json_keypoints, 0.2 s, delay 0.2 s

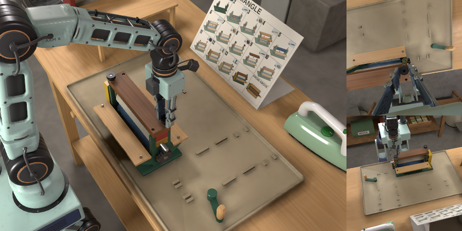R 411 -39 225, 0 0 -100, 8 -100 0, 28. Base. Camera -9 -695 1112, 37 55 -75, 83 -56 0
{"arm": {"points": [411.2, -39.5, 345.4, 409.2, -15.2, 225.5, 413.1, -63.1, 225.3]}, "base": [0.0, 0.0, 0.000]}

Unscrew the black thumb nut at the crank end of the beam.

{"arm": {"points": [411.9, -38.0, 346.4, 395.0, -25.4, 226.4, 429.5, -50.0, 226.5]}, "base": [0.0, 0.1, 0.000]}
